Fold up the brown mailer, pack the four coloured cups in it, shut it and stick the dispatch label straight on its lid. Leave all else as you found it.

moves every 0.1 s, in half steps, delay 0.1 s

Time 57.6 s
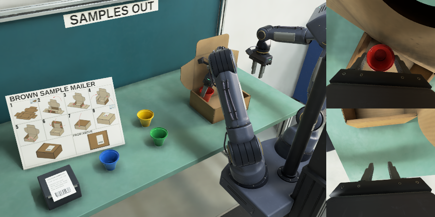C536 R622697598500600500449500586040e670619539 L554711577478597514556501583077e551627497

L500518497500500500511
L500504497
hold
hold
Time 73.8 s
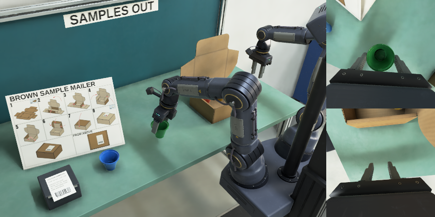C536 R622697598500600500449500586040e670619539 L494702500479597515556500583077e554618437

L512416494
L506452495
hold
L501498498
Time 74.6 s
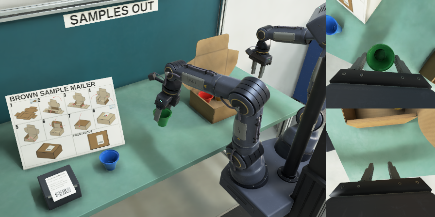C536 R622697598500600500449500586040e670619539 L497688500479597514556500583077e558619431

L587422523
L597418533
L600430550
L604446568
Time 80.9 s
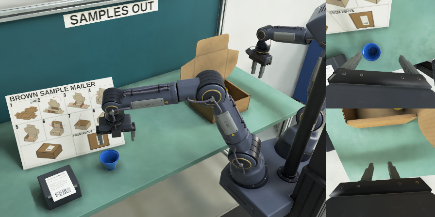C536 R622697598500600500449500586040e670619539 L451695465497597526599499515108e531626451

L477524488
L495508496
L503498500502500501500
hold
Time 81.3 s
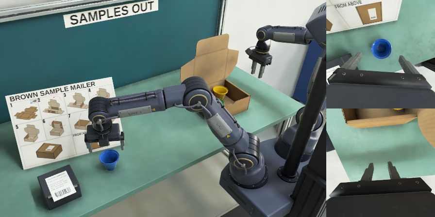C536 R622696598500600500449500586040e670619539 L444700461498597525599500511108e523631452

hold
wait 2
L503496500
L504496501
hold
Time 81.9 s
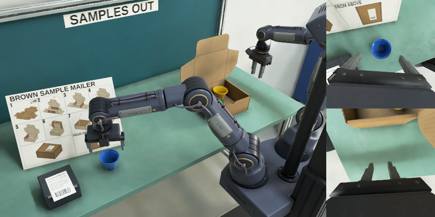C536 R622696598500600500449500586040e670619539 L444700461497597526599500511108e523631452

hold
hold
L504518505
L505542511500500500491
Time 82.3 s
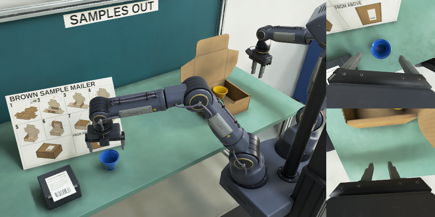C536 R622697598500600500449500586040e670619539 L444699461497597526599500511108e523631452

L503560517
L500564517500500500479
L501558516
L502546511
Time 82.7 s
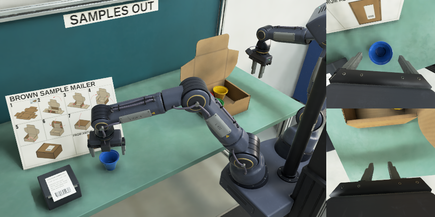C536 R622697598500600500449500586040e670619539 L444710464498597526599500511097e521632453

L502524504
hold
L503498500
L503498500499500502485
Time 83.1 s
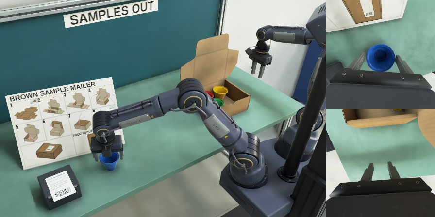C536 R622696598500600500449500586040e670619539 L444717466498597526599500511087e519634454

hold
L503498500500500500500
hold
hold
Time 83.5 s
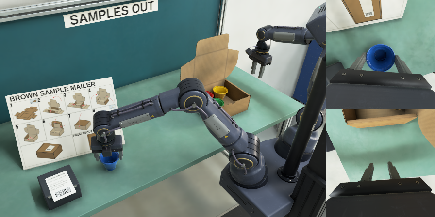C536 R622696598500600500449500586040e670619539 L444717466497597526599500511080e520634454

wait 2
L503494500
L501486498
L502460497
L503432492
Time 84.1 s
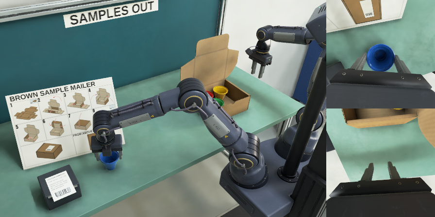C536 R622697598500600500449500586040e670619539 L444716466497597526599500511077e520633454

L504406488
L503394485
L503400485
L505416486
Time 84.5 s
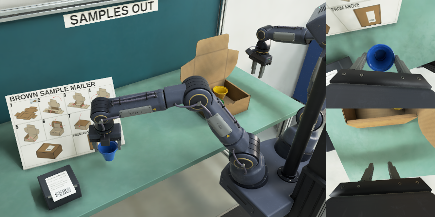C536 R622696598500600500449500586040e670619539 L445699464497597526599500511077e524631453

L503452492
L502480497
hold
hold
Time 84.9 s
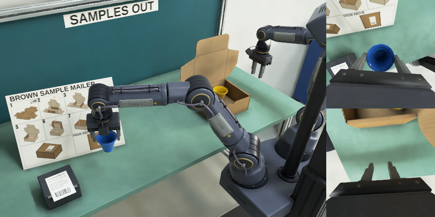C536 R622697598500600500449500586040e670619539 L445688462497597526599500511077e525630452

hold
hold
L501500498
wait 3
L531480525
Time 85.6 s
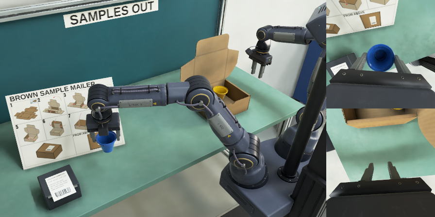C536 R622697598500600500449500586040e670619539 L445688462497597526599500511077e524630452

L560464553
L584448576
L590446580
L592446581
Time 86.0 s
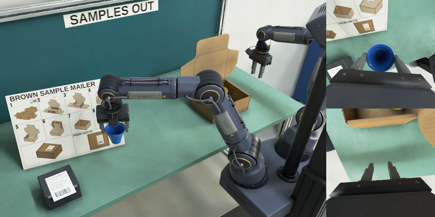C536 R622696598500600500449500586040e670619539 L455682471497597526599500511077e535624451

L593446587
L593450587
L592458591
L591468593
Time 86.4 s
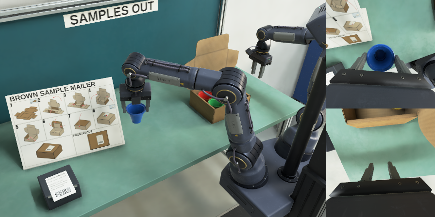C536 R622697598500600500449500586040e670619539 L474672489497597526599500511077e548619444

L589476595
L592484599
L590492600
L590498597
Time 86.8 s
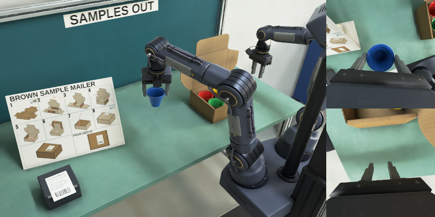C536 R622697598500600500449500586040e670619539 L492667509497597525599500511077e551618441

L597500595
L604498588
L610498577
L617498570
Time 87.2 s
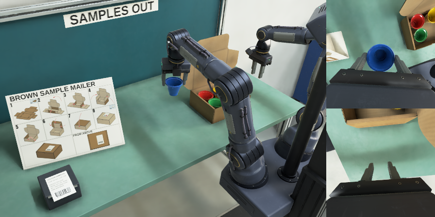C536 R622697598500600500449500586040e670619539 L512667529497597525599500511077e549618444

L619500561
L621504558
L622510557
L619520557
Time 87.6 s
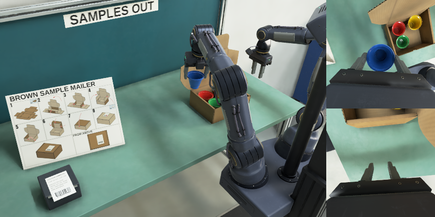C536 R622697598500600500449500586040e670619539 L533667541497597526599500511077e547618450

L617530560
L609542562
L605550564
L602556564
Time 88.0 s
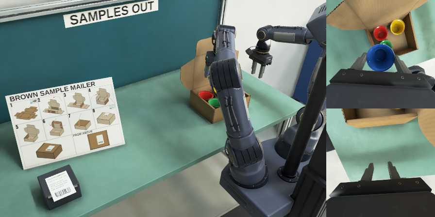C536 R622697598500600500449500586040e670619539 L560673555497597525599500511077e547618463

L599560562
L584570554
L567580544
L538592525
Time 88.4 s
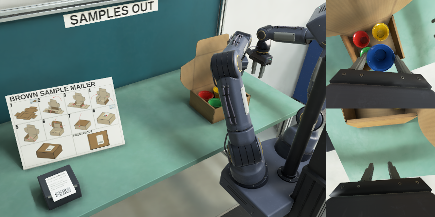C536 R622697598500600500449500586040e670619539 L581686568497597525599500511077e551620482

L514598508
L498592499e493514530
L495580496
L498562496
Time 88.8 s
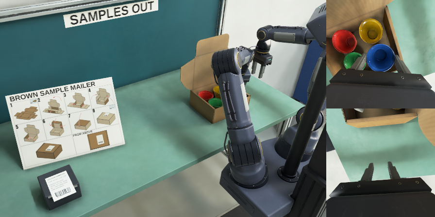C536 R622697598500600500449500586040e670619539 L586706571497597526599500511077e553623491

L500544497500500500514
L500524497502500501511
L500508497
L500498497500500500500
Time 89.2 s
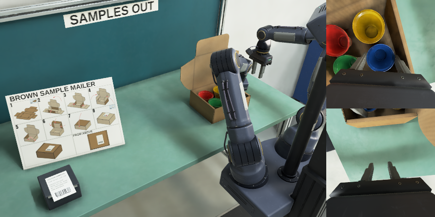C536 R622697598500600500449500586040e670619539 L586716571497597526599500511077e553625495

hold
hold
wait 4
L497498498
hold
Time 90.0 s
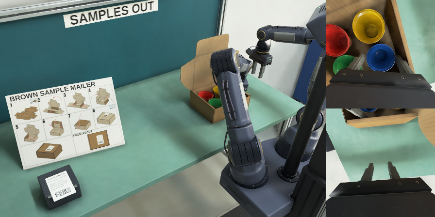C536 R622697598500600500449500586040e670619539 L586716571497597526599500511088e553625495

hold
hold
L502468494
L500436490
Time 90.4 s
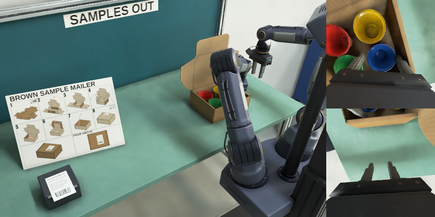C536 R622697598500600500449500586040e670619539 L585716571497597526599500511088e553625495

L491406481500504500500
L476398472499510502500
L437424461496522502500
L400464450492534504500
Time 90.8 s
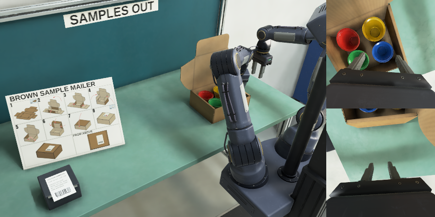C536 R622697598500600500449500586040e670619539 L584702569497597526600500509088e551621485

L380490445489540505500
L376496442489542505500
L376500442489544505500
L378500443491542506500
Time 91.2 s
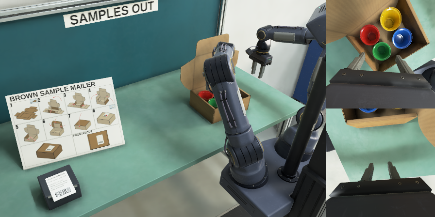C536 R622697598500600500449500586040e670619539 L560694558501598520598503481088e543621471

L377500445491542506500
L375500444490544507500
L375502451488546506500
L374506466488548506500
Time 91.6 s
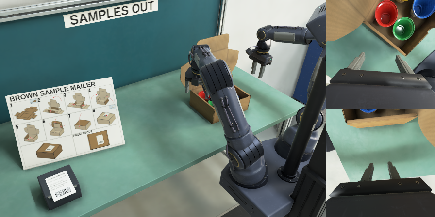C536 R622697598500600500449500586040e670619539 L535695547503599513587504452088e539621462

L388520505488552506500
L407532546488552506500
L437536570491544506500
L463532572494532505500
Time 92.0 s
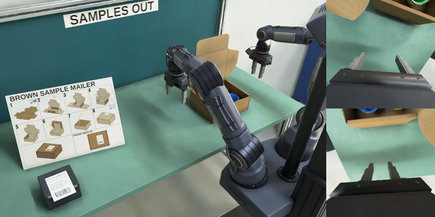C536 R622697598500600500449500586040e670619539 L511698547502600503564501423088e531627470

L486518547496518505500
L499506519
hold
hold
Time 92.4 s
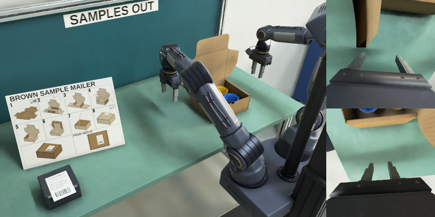C536 R622697598500600500449500586040e670619539 L506703557500600499552499415088e526633482

hold
hold
L503498500
L503498502
hold
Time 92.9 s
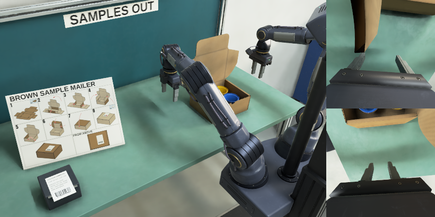C536 R622697598500600500449500586040e670619539 L506703557500600500552500415088e526633482

hold
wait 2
R501492498e497492498 L501492498e494498498
R501480498e497480498 L501478498e494486498
R500466497e498466499 L500466497e496470499
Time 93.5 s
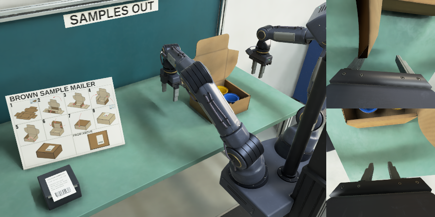C536 R622696598500600500449500586040e670618539 L506702557500600500552500415088e526633482

R501454498e500458500 L501454496e500460500
R501442498e501454498 L502444497e502454501
R501446498e498456499 L501446498e502456501
R501452498e498456499 L501452498e499458502
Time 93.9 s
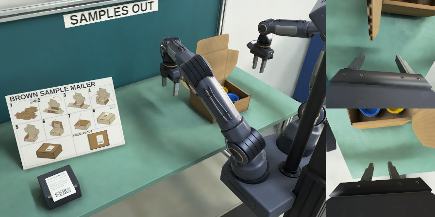C536 R622687598500600500449500586040e670610539 L506693557500600500552500415088e526625481

R501456498e499456502 L501456498e499458502
R501456498e499456502 L501456498e499458502
R501458498e499458502 L501458498e499458502
R501458498e499458502 L501458498e499458502
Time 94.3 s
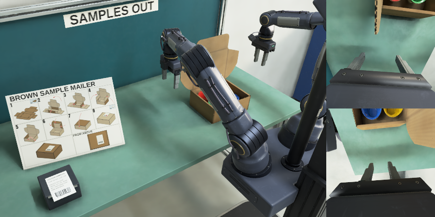C536 R622677598500600500449500586040e670601538 L506683557500600500552500415088e526616482

R501458498e499458502 L501456498e499458502
R501456498e497458500 L501456498e499458502
R501456498e497456500 L501456498e499458502
R501456498e499456502 L501456498e499458502
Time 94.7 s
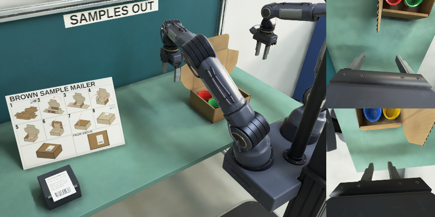C536 R622670598500600500449500586040e670592538 L506676557500600500552500415088e526607482

R501462498e499456502 L501460498e499458502
R501472498e498462503 L501472498e498464503
Re498478503
hold
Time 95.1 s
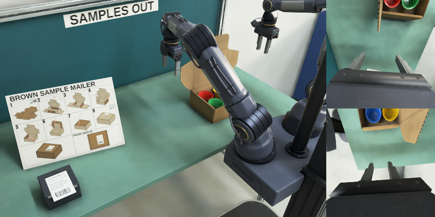C536 R622661598500600500449500586040e670583539 L506667557500600500552500415088e525598482

hold
R502496497
hold
L501496498
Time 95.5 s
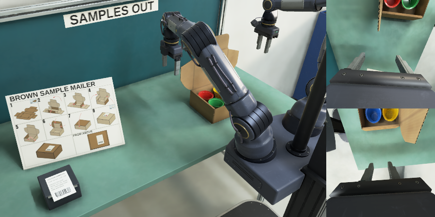C536 R622661598500600500449500586040e670583539 L506667557500600500552500415088e525597482

B492498500
B477495500
B461491500
B453489500
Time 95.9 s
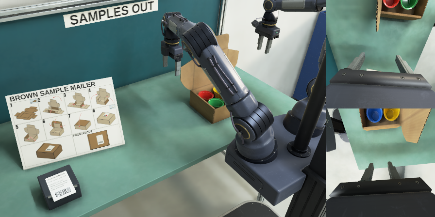C536 R624661596501600500449501586040e673582536 L508667555500600499552499415088e528597479

B454490500
B464492500
B480496500
hold
